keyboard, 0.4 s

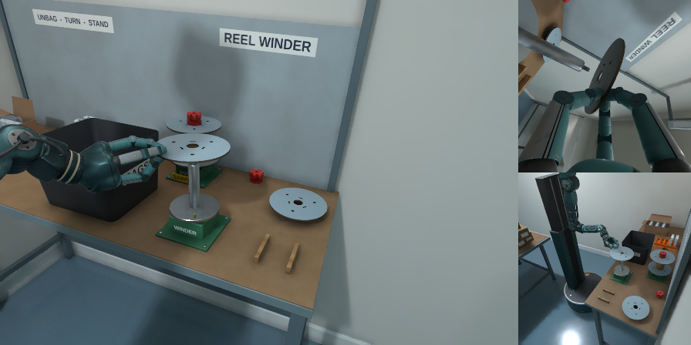R -193 276 594, 79 -8 60, -7 -100 -5, 0, tips 0 -12 150, 5 3 150, -5 3 151. Base. Camera 514, 4 46 89, 100 -8 0

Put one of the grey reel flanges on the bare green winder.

> d1 f26 j3 z37
